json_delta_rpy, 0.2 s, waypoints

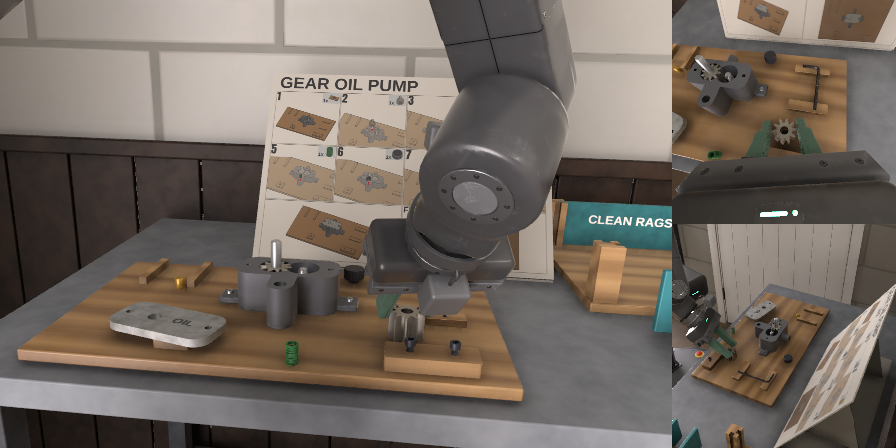R 524 -114 58, 60 32 -73, 47 -88 0, 35. Camera 33 -207 272, 91 31 -27, 33 -94 3

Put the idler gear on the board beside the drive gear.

{"arm": {"position": {"x": 6.7, "y": 19.1, "z": 28.8}, "rotation": {"roll": 0.0, "pitch": 0.0, "yaw": 5.6}, "grip": 0.23}}
